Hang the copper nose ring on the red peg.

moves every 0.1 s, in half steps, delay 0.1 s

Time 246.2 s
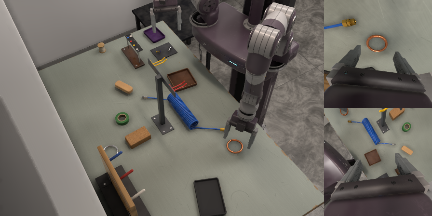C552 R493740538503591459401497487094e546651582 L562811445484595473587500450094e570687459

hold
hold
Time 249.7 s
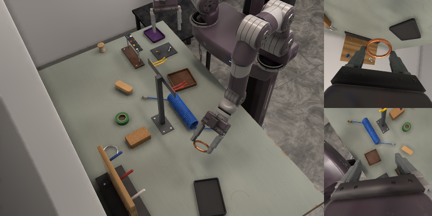C552 R493740538503591459401497487094e546651582 L519787425441558444570501429069e563684468

L408470463476516527500
L409470461476514527500
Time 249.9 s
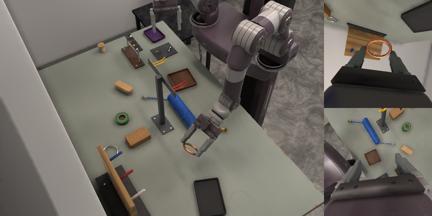C552 R493740538503591459401497487094e546651582 L509783421433547443565502424069e560688466

L408472460478512526500
L406476459479512524500
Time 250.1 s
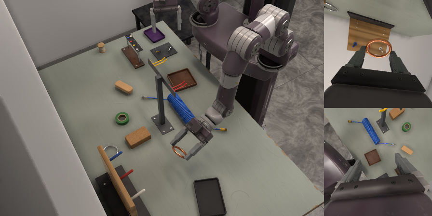C552 R493740538503591459401497487094e546651582 L498780417426535443562501421069e556693464

L408480457482512524500
L412482456482512524500
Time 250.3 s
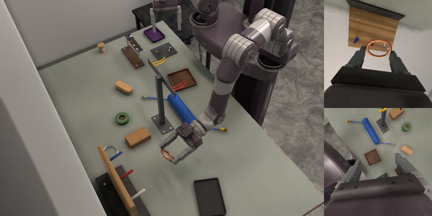C552 R493740538503591459401497487094e546651582 L488778412421524444558501418069e553699463

L422486460485510521500
L437490467489508517500
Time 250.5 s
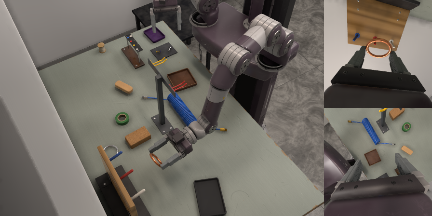C552 R493740538503591459401497487094e546651582 L478777407417513446554501416069e550706460

L457494478492504511500
L474496486494502506500
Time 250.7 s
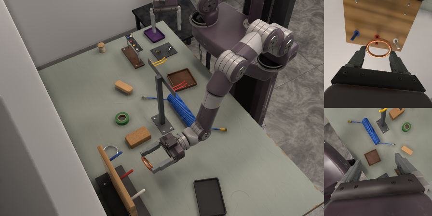C552 R493740538503591459401497487094e546651582 L471776403415506448552501414069e547712458

L490498493497502503500
hold
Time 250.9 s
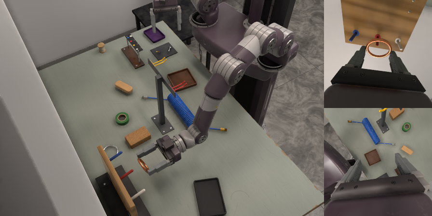C552 R493740538503591459401497487094e546651582 L468776402414504449551500414069e546716458

L503498500
hold
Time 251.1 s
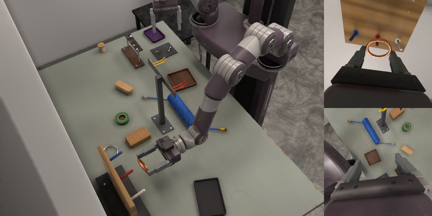C552 R493740538503591459401497487094e546651582 L469776402414503449551500414069e546716457

hold
hold
L501496501
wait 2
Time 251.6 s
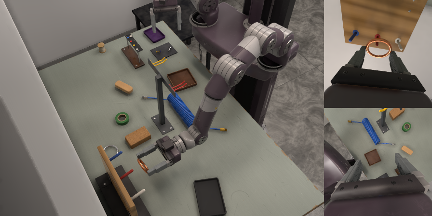C552 R493740538503591459401498487094e546651582 L469776402414504449551500414069e546716457

hold
L487490499
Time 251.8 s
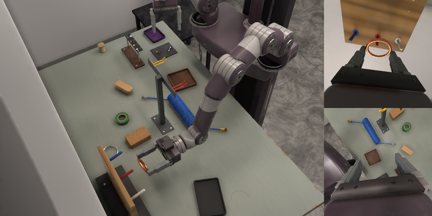C552 R493740538503591459401498487094e546651582 L469776402414504449551500414069e546716457

L474486495
L463494486
